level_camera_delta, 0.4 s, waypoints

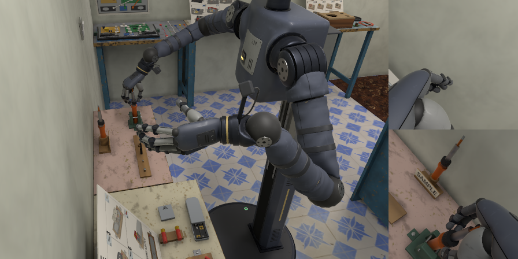R -254 739 1266, 1 100 1, -86 1 -52, 28, tips 15 25 124, 24 68 126, 6 69 126, -10 40 66, -21 39 59. L -60 378 583, -72 5 69, 67 -16 72, 96, tips 15 12 123, 21 -106 124, 4 -106 125, -13 -107 122, -28 -104 102. Base. Camera 873, 2 58 82, 100 -3 0

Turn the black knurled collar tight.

R498499501499439500499t500499501m500500500r500499499l500500500 L500500500500501500500 B500500500
